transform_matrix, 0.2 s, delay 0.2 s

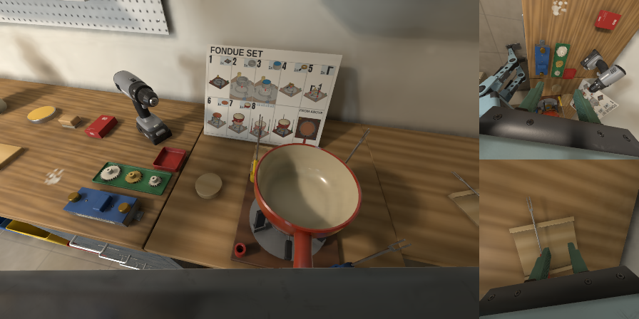R 368 -730 98, 25 -14 -96, 18 -96 19, 34. L 409 504 333, 20 -42 -88, 92 -23 32, 58. Base. Camera 154 -1 495, 63 0 -77, -1 -100 0
right matrix: 0.951 0.181 0.252 0.368 0.222 -0.965 -0.142 -0.730 0.217 0.191 -0.957 0.098; gripper: 0.034
left matrix: 0.341 0.919 0.197 0.409 0.875 -0.234 -0.423 0.504 -0.343 0.317 -0.884 0.333; gripper: 0.058
base: 0.000 0.000 0.000

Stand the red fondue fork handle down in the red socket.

right matrix: 0.986 0.164 0.038 0.333 0.165 -0.986 -0.022 -0.699 0.034 0.028 -0.999 0.089
